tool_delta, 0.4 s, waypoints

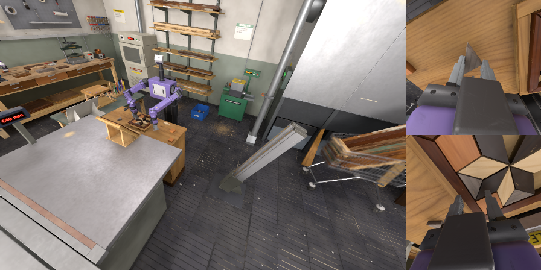R -733 1050 1512, 0 100 0, 74 0 -67, 49. L -446 1046 1330, 1 100 0, -57 1 82, 37. Base. Camera 1115, 6 64 77, 100 -10 0

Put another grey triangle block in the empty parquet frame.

R418392502500500451500 L519629487499499455490 B500500500
